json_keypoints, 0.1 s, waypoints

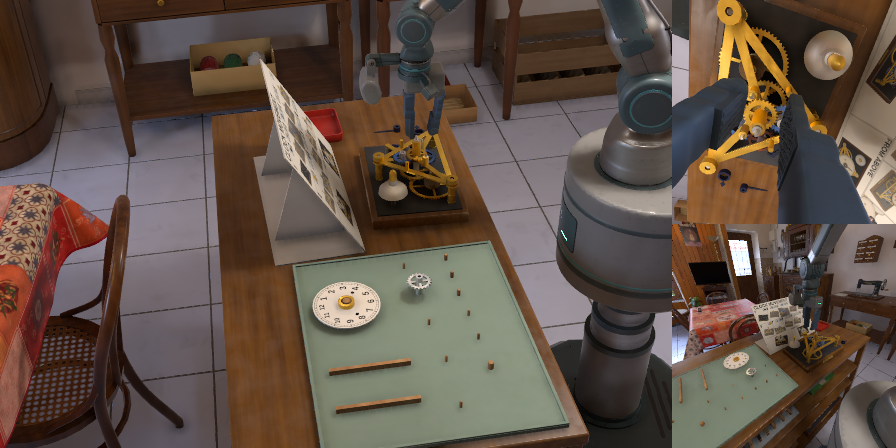R 493 -72 190, 1 1 -100, 99 12 1, 30. Base. Camera 555 1607 1242, 5 -79 -61, -100 -3 -5
{"arm": {"points": [491.2, -73.0, 310.4, 467.9, -75.1, 190.1, 517.4, -69.0, 190.8]}, "base": [0.0, 0.0, 0.000]}

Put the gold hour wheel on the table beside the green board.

{"arm": {"points": [493.9, -118.4, 319.5, 470.4, -121.7, 199.2, 519.9, -115.6, 199.7]}, "base": [0.4, 0.8, 0.000]}
